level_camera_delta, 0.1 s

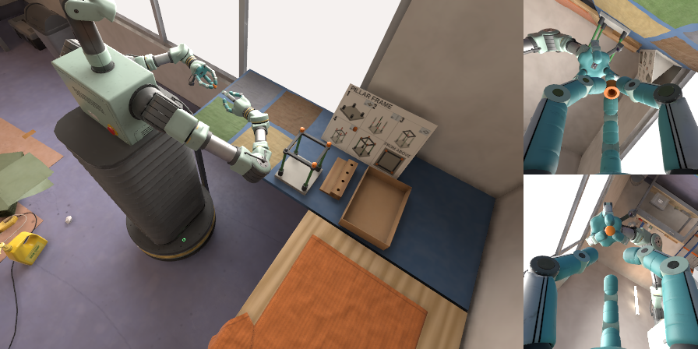R -103 901 1000, -67 8 74, -74 -1 -67, 34, tips 0 -25 147, 21 13 147, -22 13 147. L -177 913 1087, 69 22 -69, 21 85 48, 14, tips 0 16 146, 12 -7 145, -13 -7 146. Base. Camera 1875, 6 85 53, 100 -7 0

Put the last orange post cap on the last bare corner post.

R490496503506497504501t500501500i500500500m500500500 L490485493487501485486t500497499i497501499m504504498 B500500500
